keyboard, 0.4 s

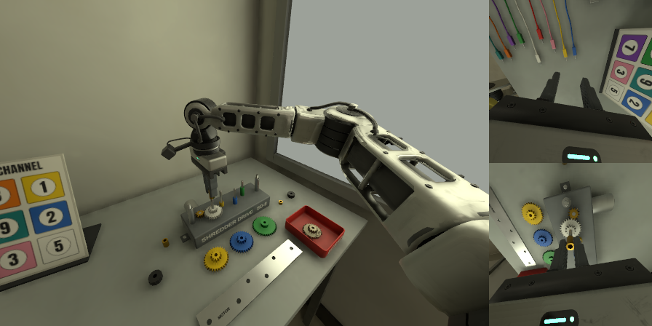R -93 280 368, 0 100 0, -61 1 79, 14. L -479 232 56, -1 100 -1, -24 0 97, 40. Base. Camera 414, 0 47 88, 100 0 0

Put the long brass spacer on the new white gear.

R> a1 f31 s1 x14
